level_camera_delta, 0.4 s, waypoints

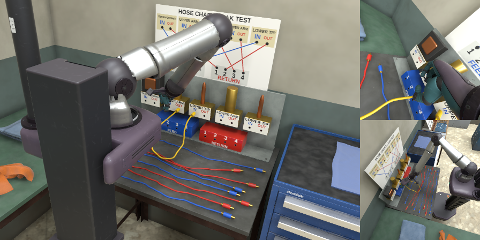R -44 636 1314, -1 97 25, -33 -24 91, 14, tips 17 26 107, 17 68 108, 6 43 74, -10 40 66, -22 39 59. Base. Camera 802, 2 47 88, 100 -5 0

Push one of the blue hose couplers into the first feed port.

R425502511483552539501t501500500i500500500m500500500r500500500l500501499 B500500500
